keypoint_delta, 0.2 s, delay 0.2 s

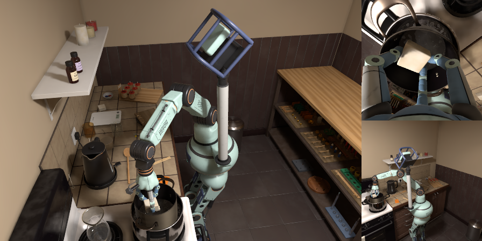R -143 917 726, 4 99 -14, -31 14 94, 44, tips 0 -50 148, 15 13 147, -15 13 147. Base. Camera 2034, -1 57 82, 100 2 0

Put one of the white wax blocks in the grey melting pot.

R500560500495502513504498486t500519497i496488496m504488496 B500500500
